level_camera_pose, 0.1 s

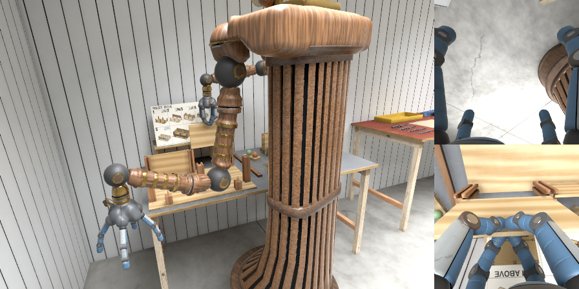R -79 339 1588, -2 100 0, -87 -2 50, 8, tips 0 -14 176, 12 -3 175, -2 14 177, -14 3 176. L -370 605 761, 0 100 0, -20 0 98, 195, tips 0 110 179, 110 0 179, 0 -110 179, -110 0 179. Base. Camera 683, -2 30 96, 100 7 0
R480585647498600500413498550008t500500500i500500500m500500500r500500500 L407651440500600500480500598195t500500500i500500500m500500500r500500500 B500500500

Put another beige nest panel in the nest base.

R480585647498600500413498550000t493528478i471523476m520461465r536478469
